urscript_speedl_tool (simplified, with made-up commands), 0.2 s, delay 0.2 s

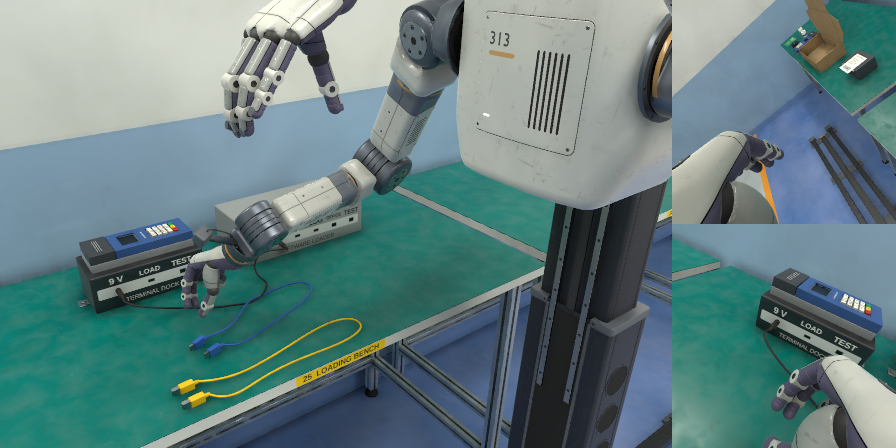R -265 604 925, -28 94 -22, -67 -3 74, 24, tips 15 28 124, 24 66 126, 7 66 125, -10 40 66, -22 39 60. L -51 151 592, 0 100 0, 82 0 57, 96, tips 15 12 123, 21 -106 124, 4 -106 125, -13 -107 122, -28 -104 102. Base. Camera 677, 0 43 90, 100 1 0

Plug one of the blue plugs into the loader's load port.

right: speedl(in_tool([-0.014, -0.028, 0.025, -0.07, -0.21, -0.47]), a=5)
right: rq_move(192)
right: set_thumb([0.000, 0.000, 0.000])
right: set_index([0.000, 0.000, 0.000])
right: set_middle([0.000, 0.000, 0.000])
right: set_ring([0.000, 0.000, 0.000])
right: set_little([0.000, 0.000, 0.000])
left: speedl(in_tool([0.000, 0.000, 0.000, 0.00, 0.00, 0.00]), a=5)
left: rq_move(0)
left: set_thumb([0.000, 0.000, 0.000])
left: set_index([0.000, 0.000, 0.000])
left: set_middle([0.000, 0.000, 0.000])
left: set_ring([0.000, 0.000, 0.000])
left: set_little([0.000, 0.000, 0.000])
set_base([0.000, 0.000, 0.00])
